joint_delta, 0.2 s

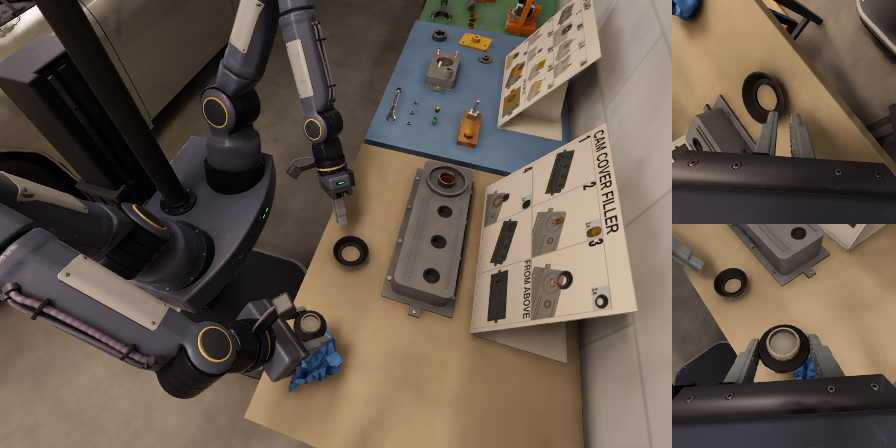R joints 24 7 4 118 32 44 78, 421 -232 147, 37 55 -75, 83 -55 1, 55. L joints -6 23 7 133 -3 3 49, 388 62 56, 33 -43 -84, -51 67 -54, 14. Torso joints 501. Base. Camera 524 -397 739, -17 53 -83, 95 31 0

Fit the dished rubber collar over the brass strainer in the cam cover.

R500499500500501501499490 L498509498500500490500500 B500500500
